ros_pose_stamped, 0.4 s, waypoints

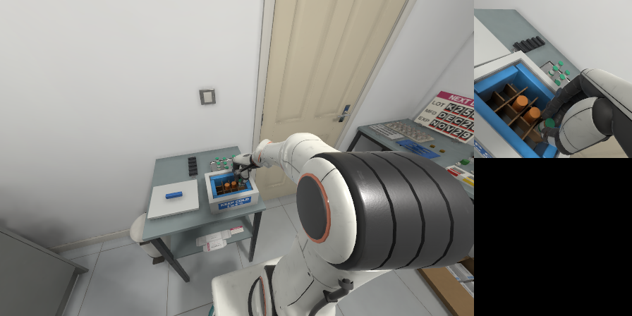R 536 -25 99, -1 2 -100, 97 24 0, 11, tips 22 49 177, 34 82 179, 9 81 178, -14 61 79, -31 60 72. Base. Camera 23 134 710, 73 -20 -65, -26 -97 0
pose: {position: {x: 0.5361, y: -0.0252, z: 0.0991}, orientation: {x: -0.617, y: -0.786, z: -0.006, w: 0.012}}
gripper: {position: 0.0107}
thumb: {thumb_x: 0.0217, thumb_y: 0.0493, thumb_z: 0.1767}
index: {index_x: 0.0341, index_y: 0.0819, index_z: 0.1786}
middle: {middle_x: 0.0088, middle_y: 0.0806, middle_z: 0.1778}
ring: {ring_x: -0.0143, ring_y: 0.0606, ring_z: 0.0792}
little: {little_x: -0.0311, little_y: 0.0598, little_z: 0.0721}
base: {forward: 0.0000, left: 0.0000, turn_left: 0.000}

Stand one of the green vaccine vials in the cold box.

pose: {position: {x: 0.5355, y: -0.0254, z: 0.0917}, orientation: {x: -0.614, y: -0.790, z: -0.007, w: 0.004}}
gripper: {position: 0.0000}
thumb: {thumb_x: 0.0217, thumb_y: 0.0503, thumb_z: 0.1762}
index: {index_x: 0.0341, index_y: 0.0816, index_z: 0.1782}
middle: {middle_x: 0.0089, middle_y: 0.0806, middle_z: 0.1773}
ring: {ring_x: -0.0147, ring_y: 0.0608, ring_z: 0.0790}
little: {little_x: -0.0304, little_y: 0.0596, little_z: 0.0727}
base: {forward: 0.0001, left: 0.0004, turn_left: 0.000}
